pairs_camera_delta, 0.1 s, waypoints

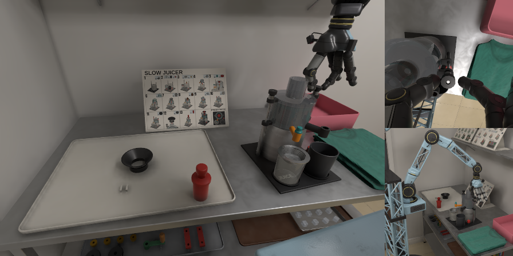R 448 -154 679, -1 86 51, 96 -14 26, 33, tips 0 -29 176, 30 120 161, 0 27 178, -30 118 162. Camera 500, 1 -86 -51

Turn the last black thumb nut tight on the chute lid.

position x=+0 y=+1 z=+0 rotation rx=+0.5 ry=-28.3 rz=-16.7 grip=+1 thumb thumb_x=+0 thumb_y=-1 thumb_z=+0 index index_x=+0 index_y=+5 index_z=-4 middle middle_x=+0 middle_y=+1 middle_z=+0 ring ring_x=+0 ring_y=+5 ring_z=-5
